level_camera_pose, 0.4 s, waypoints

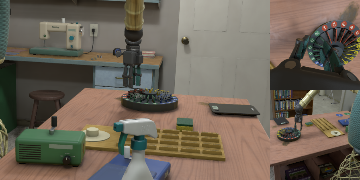R 2 386 1942, 1 100 0, 57 -1 82, 46. Base. Camera 1271, 1 21 98, 100 -4 0
R501597736501600500557499582046 B500500500

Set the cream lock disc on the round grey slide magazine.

R490597698500600500513500599065
